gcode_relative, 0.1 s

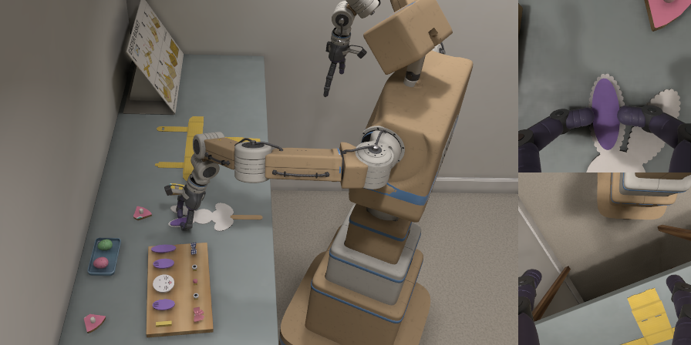R 288 -193 265, 0 0 -100, 0 100 0, 126, tips 0 -74 146, 0 74 147. L 540 375 4, 26 23 -94, 68 -74 0, 21, tips 0 20 130, 0 -17 130. Base. Camera -147 1374 1327, 29 -67 -68, -90 -43 4

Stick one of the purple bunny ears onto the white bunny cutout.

T2 G91 G1 X0.0 Y0.5 Z0.6 A0.0 B0.0 C0.0 S24.9
T2 M100 (thumb) 0.0 2.6 -0.4
T2 M100 (index) 0.0 -2.9 0.1
